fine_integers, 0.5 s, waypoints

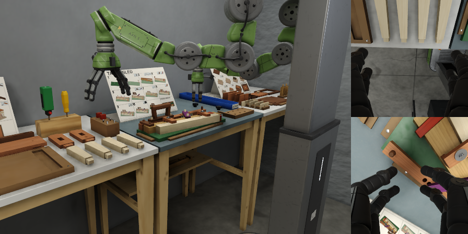R 543 -99 121, 0 1 -100, -69 72 1, 36, tips 18 -26 147, 18 26 147, -18 26 147, -18 -26 147. L 408 529 244, 0 0 -100, 0 -100 0, 126, tips 18 74 147, 18 -74 147, -18 -74 147, -18 74 147. Base. Camera -467 1020 436, 70 -66 -27, -69 -73 1
54274,-9899,12128,-11687,29132,130,3627,1798,-2646,14698,1842,2581,14674,-1842,2587,14679,-1842,-2578,14685,40815,52857,24392,31374,1,-28,12610,1842,7399,14658,1842,-7407,14654,-1842,-7407,14654,-1842,7407,14654,0,0,0

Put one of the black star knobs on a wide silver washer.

57680,-29556,7855,-19228,24818,93,3656,1796,-2707,14667,1842,2652,14659,-1842,2586,14684,-1842,-2588,14702,40817,52867,24389,31390,-1,-46,12610,1842,7400,14657,1842,-7408,14653,-1842,-7408,14653,-1842,7407,14654,-15,4,2
